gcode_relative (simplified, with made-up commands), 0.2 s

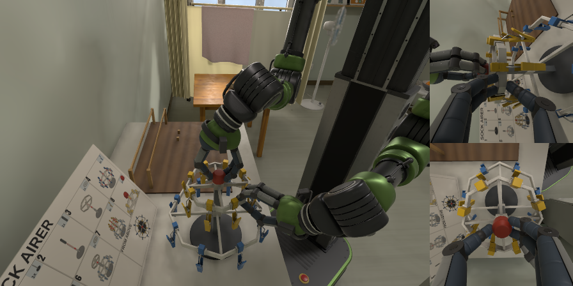R 576 -58 256, 0 0 -100, -84 53 0, 22, tips 0 -21 145, 12 19 145, -12 18 146. L 558 23 221, 21 -94 -26, -5 25 -97, 10, tips 0 15 145, 12 -12 146, -12 -13 146. Base. Camera 869 262 662, -53 -61 -58, -77 64 3

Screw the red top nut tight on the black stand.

T1 G91 G1 X0.0 Y0.0 Z0.0 A0.0 B0.0 C0.4 S7.5
T2 G91 G1 X0.0 Y0.0 Z0.0 A0.0 B0.0 C0.0 S0.0
